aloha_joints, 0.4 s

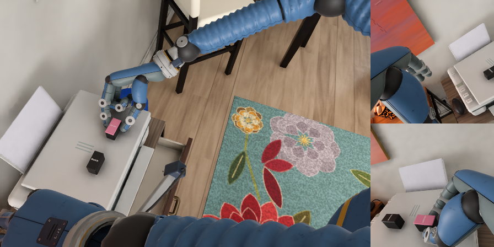R joints 82 40 65 67 -2 -16 -28, 868 -192 895, 0 76 -64, 100 0 0, 11, tips 27 48 198, 29 100 200, 11 70 119, -18 65 107. L joints 145 -12 1 100 18 -8 -6, 770 166 1112, 0 0 -100, -100 0 0, 154, tips 26 17 196, 37 -167 198, 7 -168 200, -22 -169 194. Torso joints 324. Camera 612 220 1701, 6 -51 -86, -95 -29 11
[2.531, -0.208, 0.021, 1.742, 0.317, -0.137, -0.111, 1.00, 0.026, 0.017, 0.196, 0.037, -0.167, 0.198, 0.007, -0.168, 0.200, -0.022, -0.169, 0.194, 1.439, 0.692, 1.135, 1.166, -0.029, -0.282, -0.497, 0.07, 0.027, 0.048, 0.198, 0.029, 0.100, 0.200, 0.011, 0.070, 0.119, -0.018, 0.065, 0.107, 0.324]

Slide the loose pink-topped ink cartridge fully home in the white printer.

[2.531, -0.208, 0.021, 1.742, 0.317, -0.136, -0.111, 1.00, 0.026, 0.017, 0.196, 0.037, -0.167, 0.198, 0.007, -0.168, 0.200, -0.022, -0.169, 0.194, 1.439, 0.692, 1.135, 1.167, -0.029, -0.282, -0.497, 0.00, 0.028, 0.067, 0.192, 0.032, 0.079, 0.194, 0.011, 0.069, 0.115, -0.018, 0.065, 0.102, 0.324]
